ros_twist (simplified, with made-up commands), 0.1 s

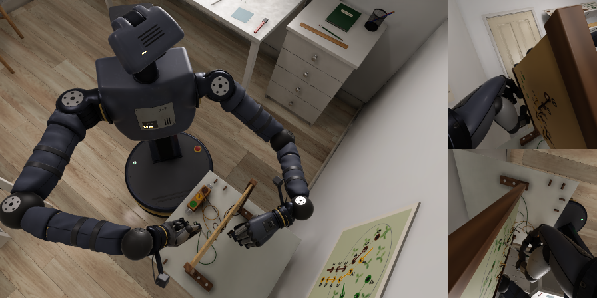R 506 61 952, -19 96 -22, 1 -22 -98, 0, tips 18 37 106, 20 51 107, 7 45 64, -10 42 57, -22 41 52. L 547 144 961, -7 -74 -66, -32 65 -69, 7, tips 17 -31 107, 18 -64 108, 6 -43 74, -10 -40 66, -21 -39 59. Base. Camera 645 14 1791, -40 20 -89, 28 96 9

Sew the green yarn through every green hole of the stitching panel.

right_twist: {linear: {x: 0.068, y: 0.024, z: -0.007}, angular: {x: 0.00, y: 0.00, z: 0.00}}
right_gripper: {position: 0.000}
right_thumb: {thumb_x: 0.000, thumb_y: 0.000, thumb_z: 0.000}
right_index: {index_x: 0.000, index_y: 0.000, index_z: 0.000}
right_middle: {middle_x: 0.000, middle_y: 0.000, middle_z: 0.000}
right_ring: {ring_x: 0.000, ring_y: 0.000, ring_z: 0.000}
right_little: {little_x: 0.000, little_y: 0.000, little_z: 0.000}
left_twist: {linear: {x: 0.065, y: -0.081, z: -0.012}, angular: {x: -0.22, y: 0.13, z: -0.43}}
left_gripper: {position: 0.007}
left_thumb: {thumb_x: 0.000, thumb_y: 0.000, thumb_z: 0.000}
left_index: {index_x: 0.000, index_y: 0.000, index_z: 0.000}
left_middle: {middle_x: 0.000, middle_y: 0.000, middle_z: 0.000}
left_ring: {ring_x: 0.000, ring_y: 0.000, ring_z: 0.000}
left_little: {little_x: 0.000, little_y: 0.000, little_z: 0.000}
cmd_vel: {linear: {x: 0.000, y: 0.000}, angular: {z: 0.00}}
